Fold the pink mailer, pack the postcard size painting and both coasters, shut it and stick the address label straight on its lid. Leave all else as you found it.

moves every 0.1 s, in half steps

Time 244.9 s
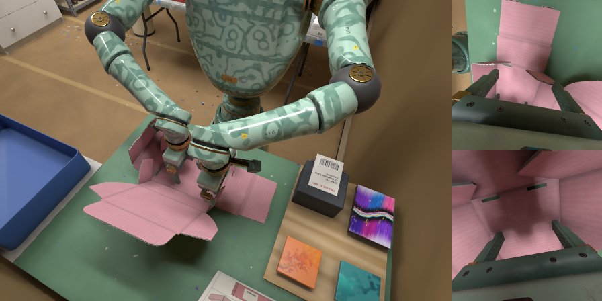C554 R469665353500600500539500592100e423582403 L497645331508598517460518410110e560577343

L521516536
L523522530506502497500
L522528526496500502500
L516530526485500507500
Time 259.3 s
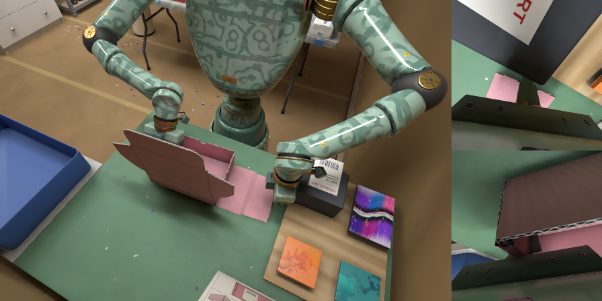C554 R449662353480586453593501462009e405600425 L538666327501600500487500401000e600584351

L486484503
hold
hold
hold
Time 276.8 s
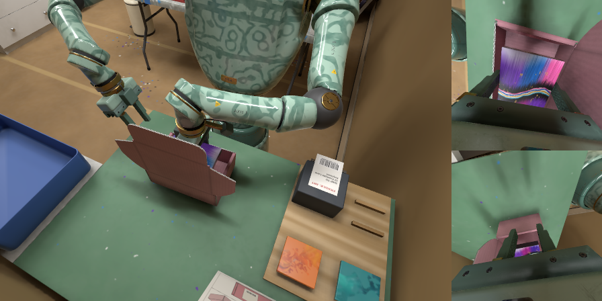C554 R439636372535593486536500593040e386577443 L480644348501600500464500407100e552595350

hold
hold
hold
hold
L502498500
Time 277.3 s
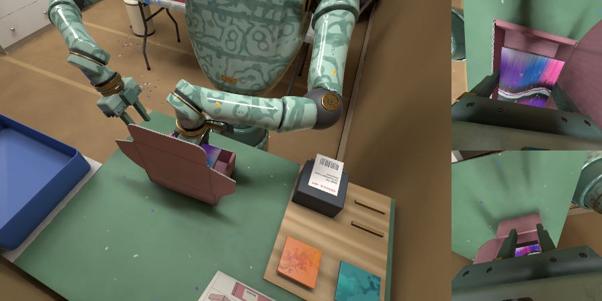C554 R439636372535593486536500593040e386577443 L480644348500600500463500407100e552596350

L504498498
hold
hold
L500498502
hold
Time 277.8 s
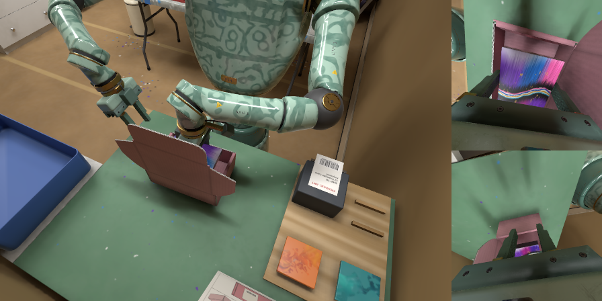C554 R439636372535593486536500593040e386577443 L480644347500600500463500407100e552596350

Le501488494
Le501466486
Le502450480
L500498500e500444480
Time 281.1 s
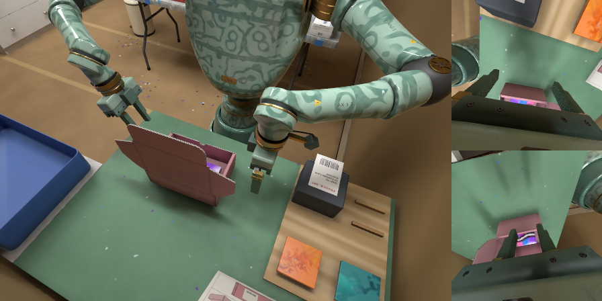C554 R439636372535593486536500593040e386577443 L526637331500600500461500408110e597575348

L575508400500502498500
L555510384500502500500
L539512377500504500500
L531514376
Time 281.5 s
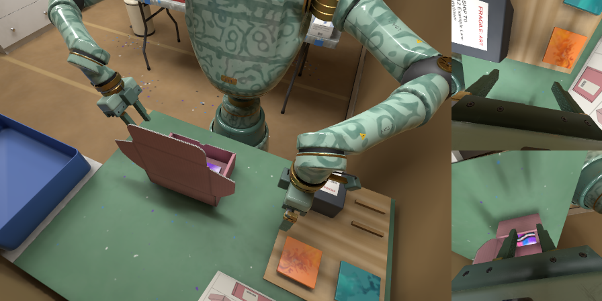C554 R439636372535593486536500593040e385577443 L539639308500600501459501409110e598576349

L527514378
L521510398498502500500
L517508421
L510504457
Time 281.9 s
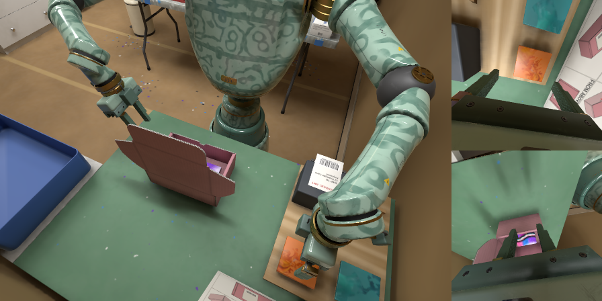C554 R439636372535593486536500593040e386577443 L545642286500600501458501409110e585578345

hold
hold
hold
hold
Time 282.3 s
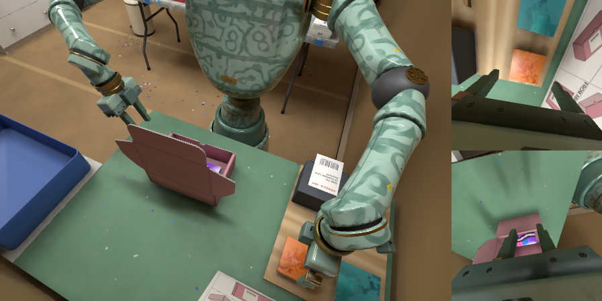C554 R439636372535593486536500593040e386577443 L545642284500600500458500409110e584579344

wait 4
L498498502
hold
hold
hold
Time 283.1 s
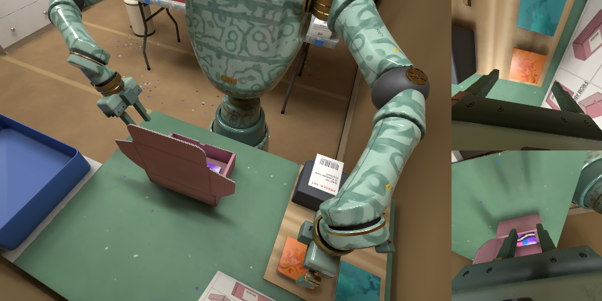C554 R439636372535593486536500593040e386577443 L545642284500600500458500409110e584579344

L502526500
L502554500
L502572500
L500572500
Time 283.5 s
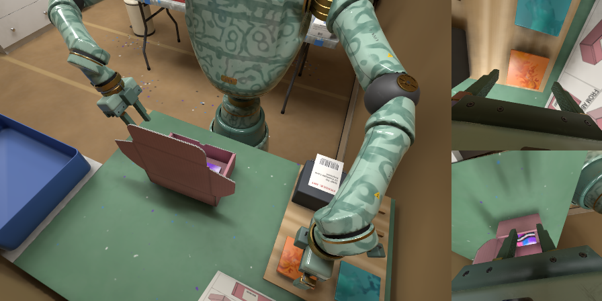C554 R439636372535593486536500593040e386577443 L545651284500600500458500409110e581583345

L500562500
L502540500
L500520502
hold
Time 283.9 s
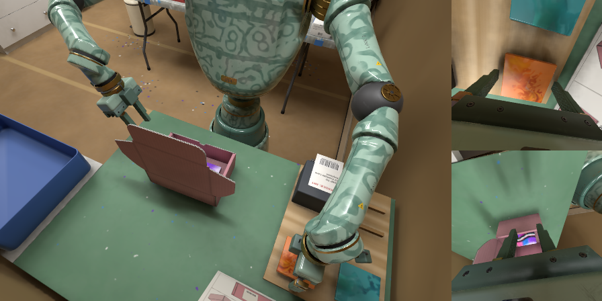C554 R439636372535593486536500593040e386577443 L545661284500600500458500409110e578588346

L500500500
L502498500500500500475
hold
hold
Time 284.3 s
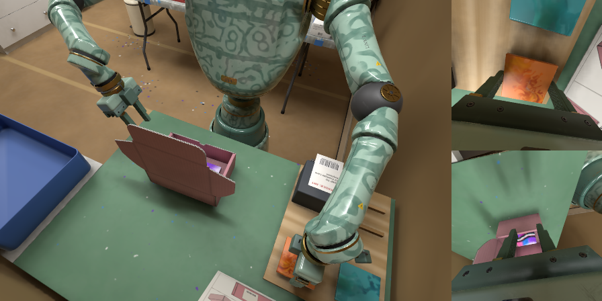C554 R439636372535593486536500593040e386577443 L545661284500600500458500409089e578588346

hold
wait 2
L500462500e512476495
L500420502
L499388506
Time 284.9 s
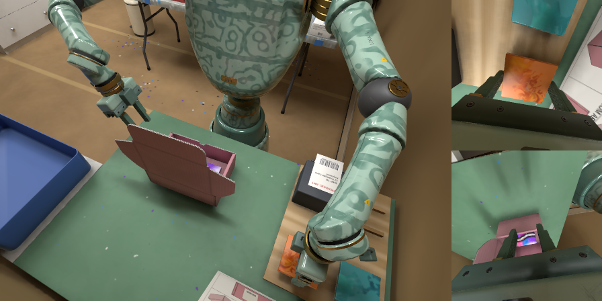C554 R439636372535593486536500593040e386577443 L545653283500600500458500409090e581583345

L496384520
L487412555
L479454597500498500500
L475484622
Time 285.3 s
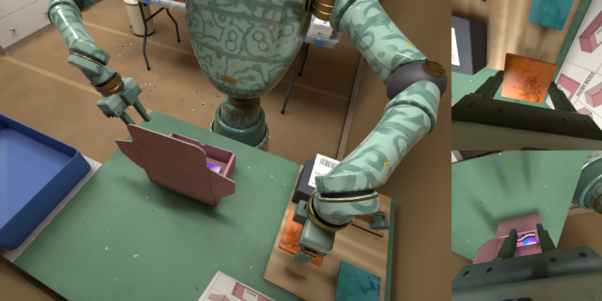C554 R439636372535593486536500593040e386577443 L542636295500600499459499409090e593576347

L470496632502498500500
L462502633504496500500
L452504630e508492503
L429504614502498500500
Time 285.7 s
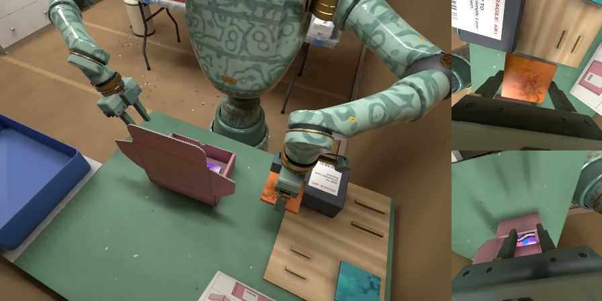C554 R439636372535593486536500593040e386577443 L534636322500600499461499408090e601575350

L407504596
L387506576502498500500
L379506555
L373506547
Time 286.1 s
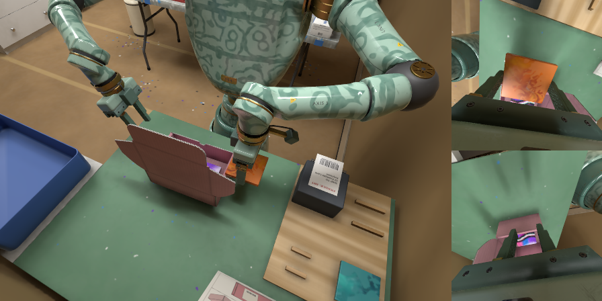C554 R439636372535593486536500593040e386577443 L511637338500600500462500408090e583576344

L369506544
L369506544500498502500
L378508541
L405520530
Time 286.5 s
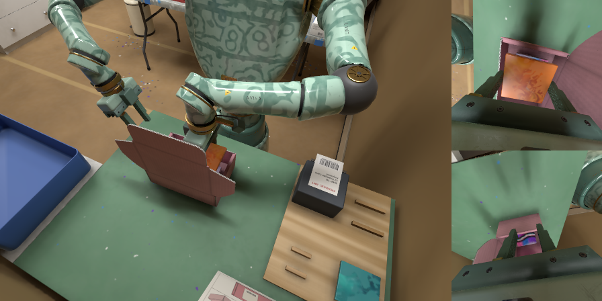C554 R439636372535593486536500593040e386577443 L483639347501600501463501407090e555577343

L442532515
L474524504
hold
hold
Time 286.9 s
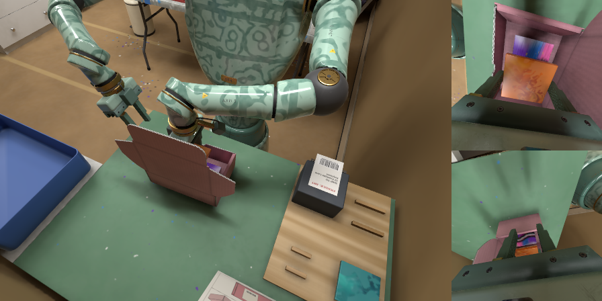C554 R439636372535593486536500593040e386577443 L475644349500600500463500407090e547580346

hold
L500524498
L498550496
L498566496
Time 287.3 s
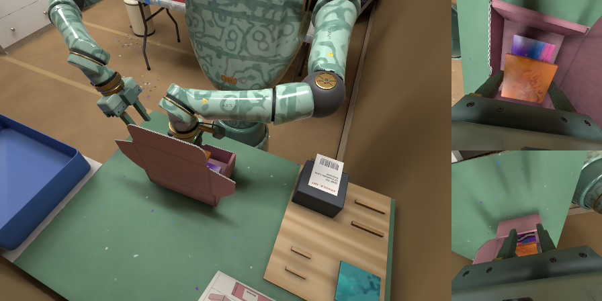C554 R439636372535593486536500593040e386577443 L475649349500600501463501407090e547584347

L498564496
L500550498
L502532500498500500510
L502516502498500500507
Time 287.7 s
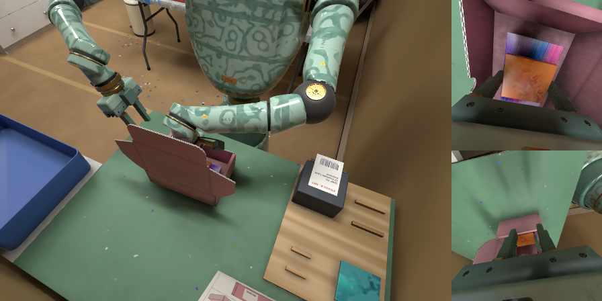C554 R439636372535593486536500593040e386577443 L475661348500600500463500407095e546590349

hold
hold
L500498500
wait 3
L500464502
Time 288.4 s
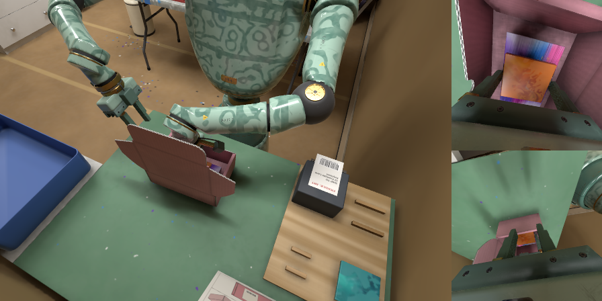C554 R439636372535593486536500593040e386577443 L475661348500600500463500407097e546591349

L502426502
L508400503500498500500
L520394500500494500500
L555424487500486502500
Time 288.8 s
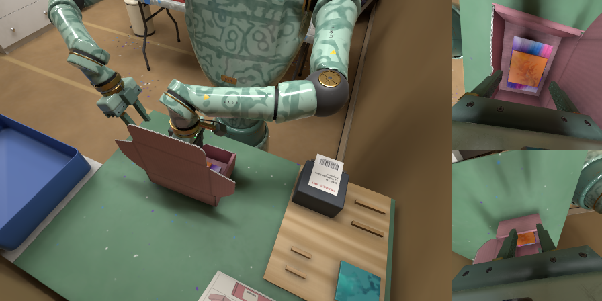C554 R439636372535593486536500593040e386577443 L477642348500600499464499407097e549579345

L595460472500476504506
L620484465499470506500
L626492463499468506500
L626496461500466504500
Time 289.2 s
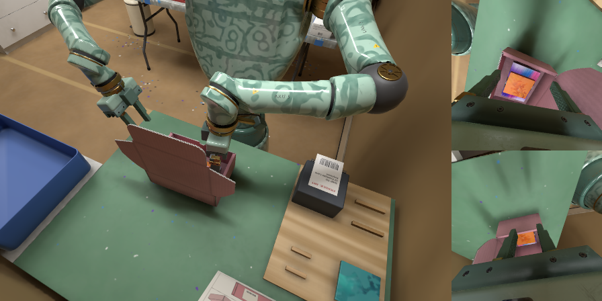C554 R439636372535593486536500593040e386577443 L500637341495600497484497401103e574575342

L628498461500466504507
L624498457497466506500
L623500449497462506500
L614502434497460506500
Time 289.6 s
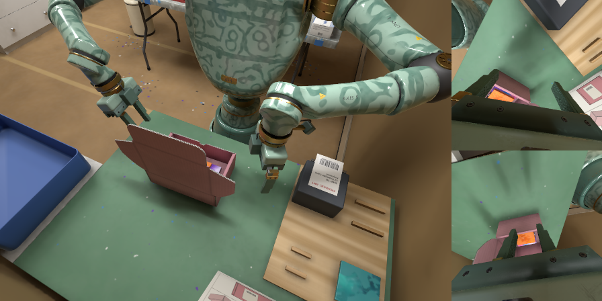C554 R439636372535593486536500593040e386577443 L526636332492600494510495401110e601573349

L604504419497456506500
L589506406497454508500
L580508397497454508500
L574508394497454508500
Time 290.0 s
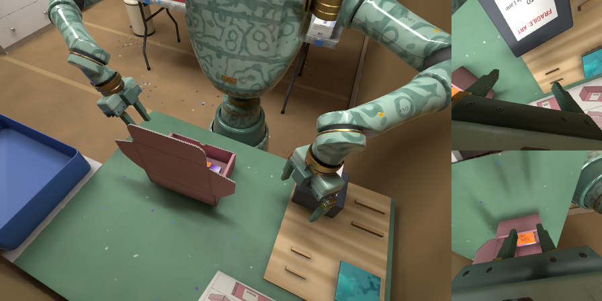C554 R439636372535593486536500593040e386577443 L546638313489599490543495410110e613573356

L572510392495452508500
L572508394495452510500
L572510394495452510500
L570510394495452508500
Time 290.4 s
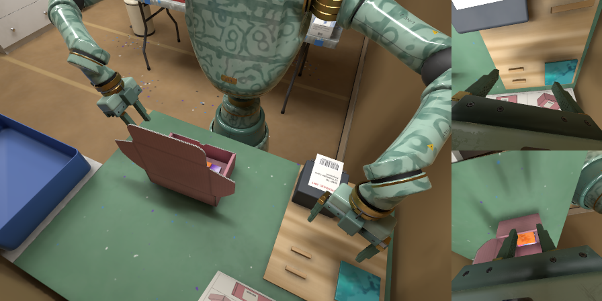C554 R439636372535593486536500593040e386577443 L562640289487598483572497431110e612574356

L566510396495454508500
L556508413495460508500
L542506436498470504500
L523502464498482502500
